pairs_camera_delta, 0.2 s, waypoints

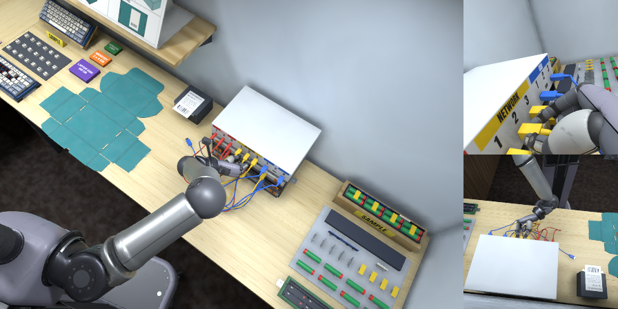R 45 10 1054, 56 -43 71, 77 58 -26, 1, tips 10 31 103, 13 51 106, 6 38 52, -8 36 46. Base. Camera 1130, 5 -45 -89

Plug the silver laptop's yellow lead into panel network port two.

position x=+4 y=-4 z=+3 rotation rx=+0.2 ry=+0.1 rz=-0.3 grip=-1 thumb thumb_x=+8 thumb_y=+30 thumb_z=-16 index index_x=+7 index_y=-35 index_z=-20 middle middle_x=+0 middle_y=+0 middle_z=+0 ring ring_x=+0 ring_y=+0 ring_z=+0 | base forward=+0 left=+0 turn_left=+0.0
